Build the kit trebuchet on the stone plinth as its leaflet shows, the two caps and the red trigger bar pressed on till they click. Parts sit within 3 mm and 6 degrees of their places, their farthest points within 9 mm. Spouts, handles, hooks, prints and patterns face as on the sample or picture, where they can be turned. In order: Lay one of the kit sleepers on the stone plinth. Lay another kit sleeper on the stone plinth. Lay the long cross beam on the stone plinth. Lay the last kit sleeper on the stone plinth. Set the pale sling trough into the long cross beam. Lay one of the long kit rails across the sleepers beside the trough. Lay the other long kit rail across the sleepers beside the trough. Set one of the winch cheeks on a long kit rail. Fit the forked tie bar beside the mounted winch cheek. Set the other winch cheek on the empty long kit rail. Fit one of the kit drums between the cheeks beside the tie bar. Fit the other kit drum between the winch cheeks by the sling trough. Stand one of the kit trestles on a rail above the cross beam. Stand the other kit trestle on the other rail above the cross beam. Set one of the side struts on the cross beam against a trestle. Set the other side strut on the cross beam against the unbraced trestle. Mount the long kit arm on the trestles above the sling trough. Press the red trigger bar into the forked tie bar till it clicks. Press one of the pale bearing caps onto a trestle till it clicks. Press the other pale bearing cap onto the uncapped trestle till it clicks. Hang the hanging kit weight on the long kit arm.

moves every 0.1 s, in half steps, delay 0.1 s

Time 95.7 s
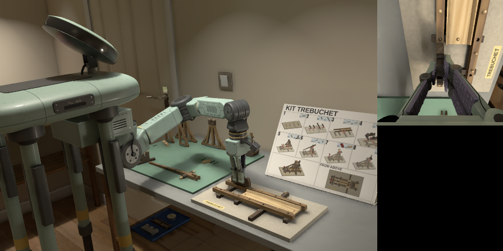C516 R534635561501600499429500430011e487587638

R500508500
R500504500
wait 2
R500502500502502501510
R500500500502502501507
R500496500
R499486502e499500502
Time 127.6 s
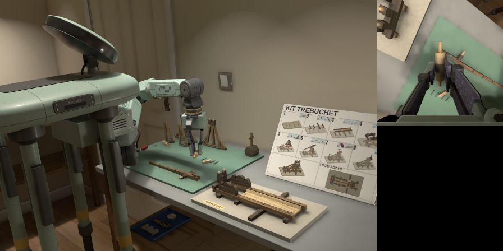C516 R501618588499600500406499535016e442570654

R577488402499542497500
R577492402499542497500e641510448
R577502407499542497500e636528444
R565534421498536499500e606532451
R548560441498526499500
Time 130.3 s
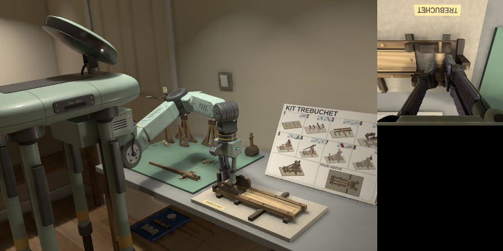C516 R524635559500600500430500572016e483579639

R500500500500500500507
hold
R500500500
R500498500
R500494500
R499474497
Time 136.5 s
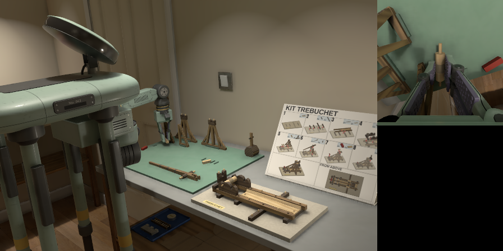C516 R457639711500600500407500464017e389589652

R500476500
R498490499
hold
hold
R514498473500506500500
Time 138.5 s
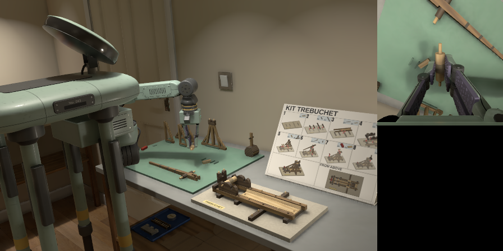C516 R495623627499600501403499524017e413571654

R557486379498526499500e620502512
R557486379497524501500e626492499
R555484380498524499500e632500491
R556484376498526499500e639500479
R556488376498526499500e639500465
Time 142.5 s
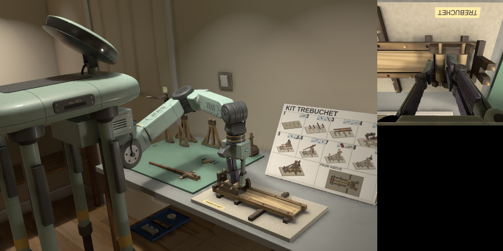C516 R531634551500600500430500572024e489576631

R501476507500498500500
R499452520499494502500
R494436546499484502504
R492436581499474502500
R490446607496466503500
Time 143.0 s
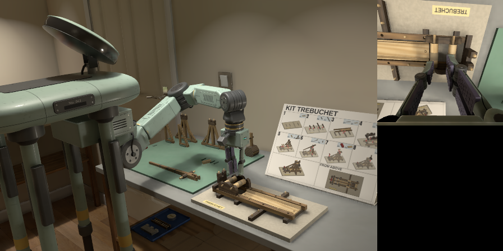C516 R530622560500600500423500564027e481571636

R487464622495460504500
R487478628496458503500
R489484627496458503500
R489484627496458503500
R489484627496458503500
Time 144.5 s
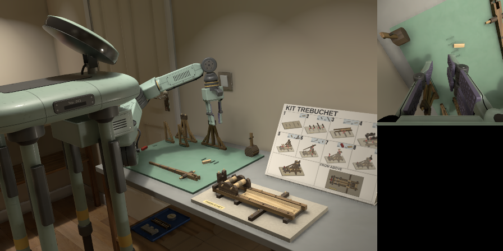C516 R520606660506599487409499458028e432575657

R490488625499460497500
R492494617499462497500
R493498597499468497500
R497502572501476498500
R498502544503486499500
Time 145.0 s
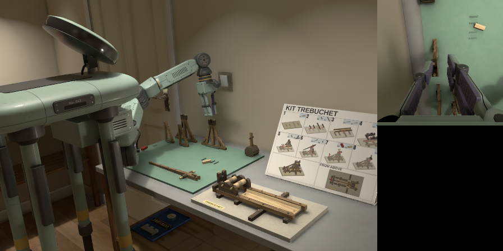C516 R517604688512598487427499432028e434576657

R502502519
hold
R503500499500500500500
hold
hold
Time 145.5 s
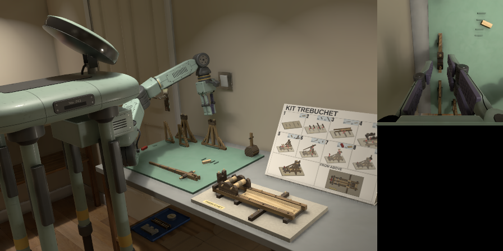C516 R517605691512598487429500430028e435576657

R501512498
R501524498
R501538498
R500546500501498498500
R500546500
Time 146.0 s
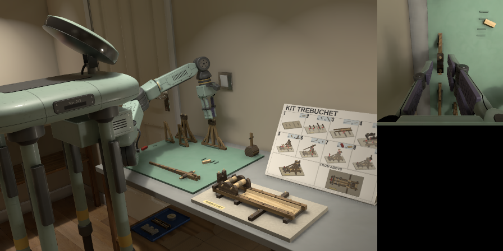C516 R517612690512598488429500430028e433579658

R500536500500500500500
R501528498
R500522500
hold
R500504500
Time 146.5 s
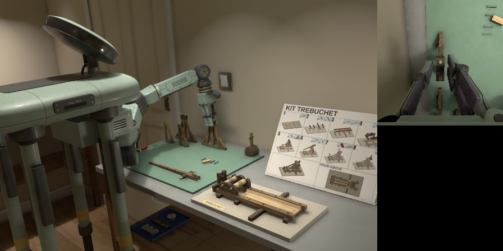C516 R517619690512598488429500430028e431583659

hold
R500500500500500500472
hold
hold
hold
hold
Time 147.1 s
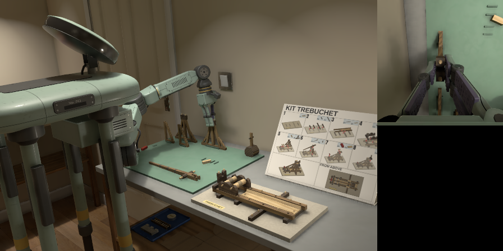C516 R517619690512598488429500430014e431583659

hold
hold
hold
R500498500
R500492500
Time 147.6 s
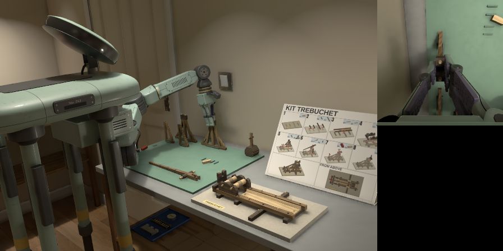C516 R517619690512598488429500430013e431583659

R500478500
R500462500
R500454500
R500454500
R500466500
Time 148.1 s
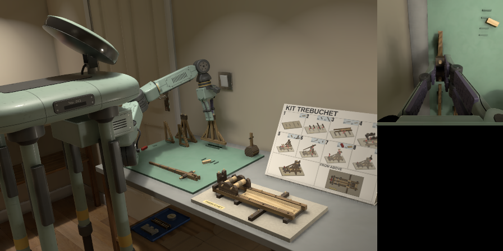C516 R517610690512598488429500430013e433578658

R500482500
hold
hold
R508498471
R517496437
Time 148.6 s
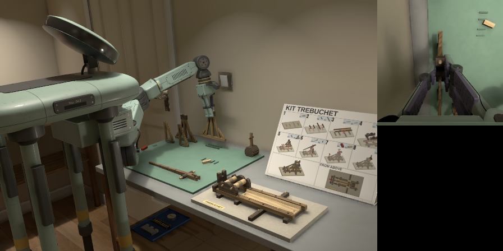C516 R517608690512598488429500430013e434577657

R526492405
R532490384
R533490373
R535488370
R534488371e517474488
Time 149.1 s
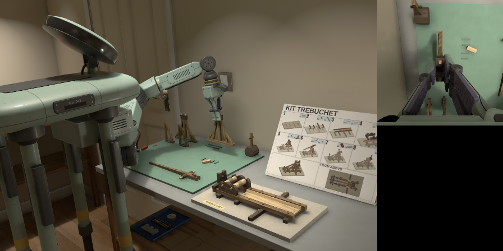C516 R525605658512599489429501430013e433573656

R536490372
R535490370
R536488368e550492490
R535488370e561502491
R536490372e568500485
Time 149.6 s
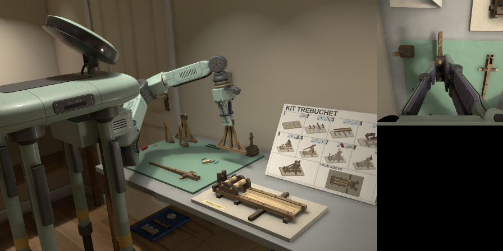C516 R534603628512599489429501430013e440569653

R536490372e579506482
R536488368e582500475
R534490371e583496468
R534488371e590500460
R534490371e588496451
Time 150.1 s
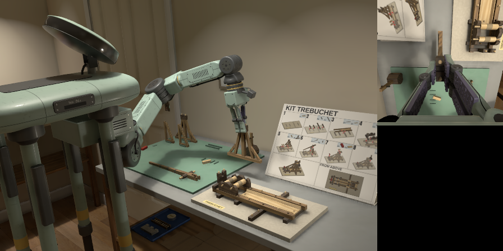C516 R544600591512599488429500430013e466568645

R534490371e590498443
R534488371e592502434
R535490374
R536494372498502499500
R534500376e571500417
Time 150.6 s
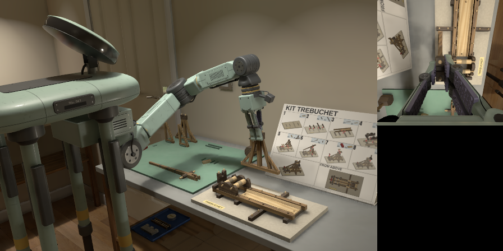C516 R553597560511599488429500430013e485568631

R531520386e572524424
R526544405e557530441
R517550441e532524469
R507546472e516520490
R503530490
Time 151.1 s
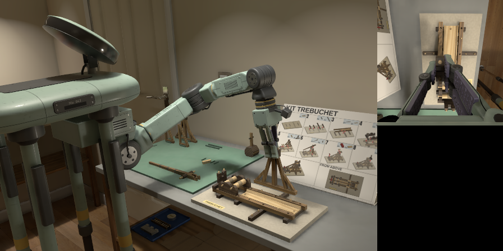C516 R559606536512599488428500430013e501572613

hold
hold
hold
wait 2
R501502503
R501506503
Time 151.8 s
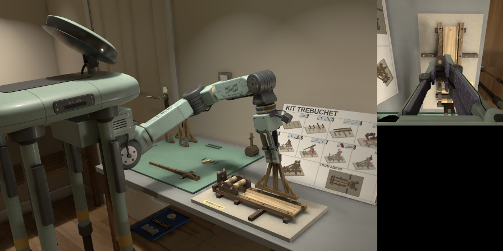C516 R559608536512598488428500430013e501573614

R500510500
R500510500
R500510500
R500510500
R500514500
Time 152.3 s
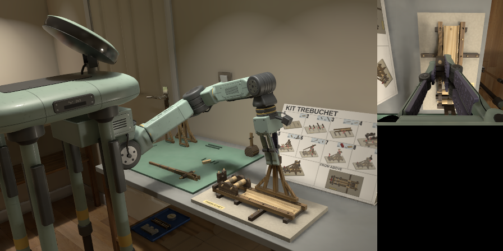C516 R559610536512598488428500430013e501574614

R500514500
R501510503
R502504501502500501500
hold
R500502500
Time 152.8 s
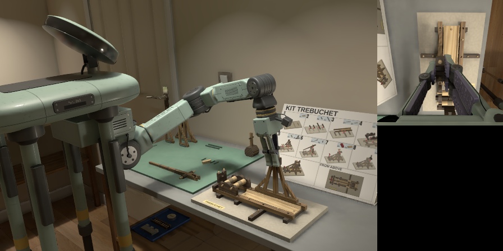C516 R559611536512598487428500430013e501574615

hold
hold
R501502503502500501510
R501502503502500501507
hold
hold
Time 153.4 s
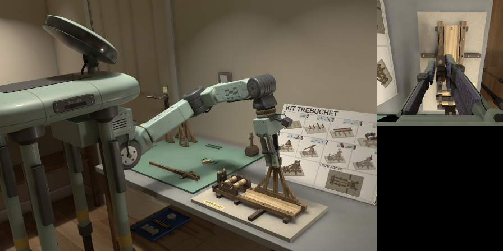C516 R559611536512599488428500430020e501574615

R499496497
R498492499
R495476506
R485454521500498500500
R476428537498492499508
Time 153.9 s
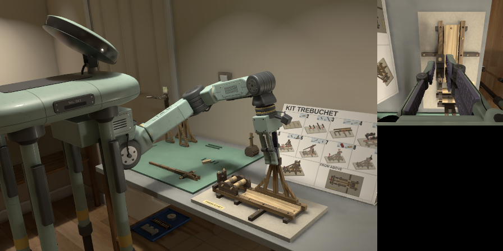C516 R558606538512599488429501430020e500572615

R477410558500482500500
R478420579500468500500
R477454603500458500500
R473486619499450502500
R473500623499448502500
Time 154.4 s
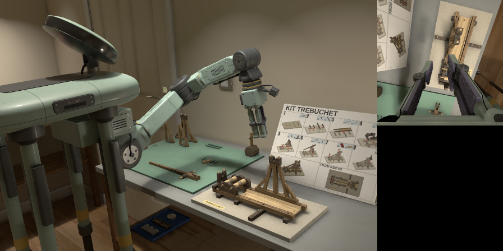C516 R552591557516598491448501414028e489564624

R471504620502448501500e429502565
R470506621502446501500e425502558
R470506621502446501500e424500551
R470506617501448503500
R467504618499446502500
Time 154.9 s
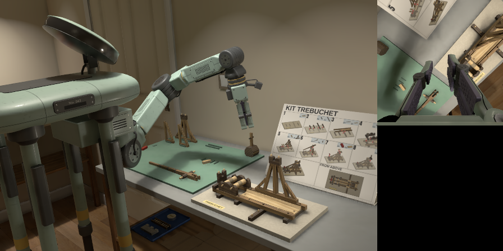C516 R544592589518598499494500400028e469564640

R465504617500446500500
R462504620502446501500
R461504617502446501500
R462504615502446501500
R462504615500446500500
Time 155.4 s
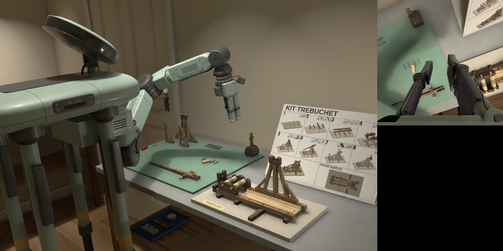C516 R533593623515598508547500412028e445563650

R460506614500446500500
R457506615502446501500
R457504611502446501500e453502505
R454504613502444501500
R454506609500446500500
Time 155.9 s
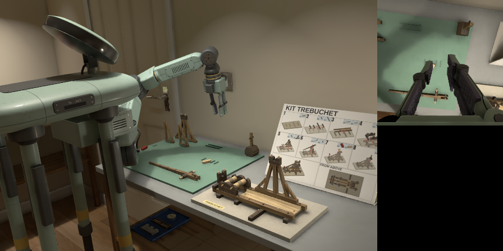C516 R522595653509599514584500446028e431564652

R452504608500446500500
R452504608502446501500
R450504611502444501500
R448504606502446501500
R448504606502444501500
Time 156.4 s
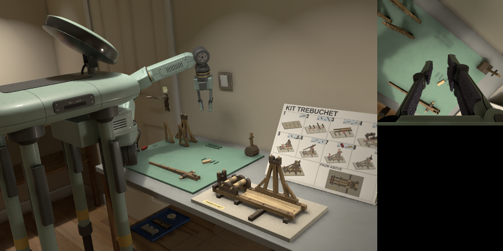C516 R510596679502599517599500488028e424563651

R447504603502444501500
R446504602503446499500
R443504603503444499500
R440504604500444500500
R446508598502446501500
